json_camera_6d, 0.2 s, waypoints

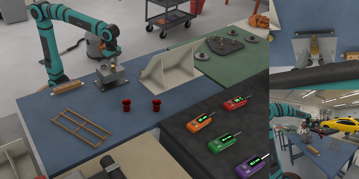R -136 -149 1597, 0 78 62, -73 43 -53, 36. Base. Camera 1030, 0 -78 -62
{"arm": {"position": [-0.136, -0.149, 1.597], "rotation": [0.679, 0.456, -0.575, -0.734, 0.427, -0.528], "gripper": 0.036}, "base": [0.000, 0.000, 0.000]}

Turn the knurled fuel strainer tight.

{"arm": {"position": [-0.137, -0.149, 1.596], "rotation": [0.355, 0.583, -0.731, -0.935, 0.225, -0.274], "gripper": 0.019}, "base": [0.000, 0.000, 0.000]}
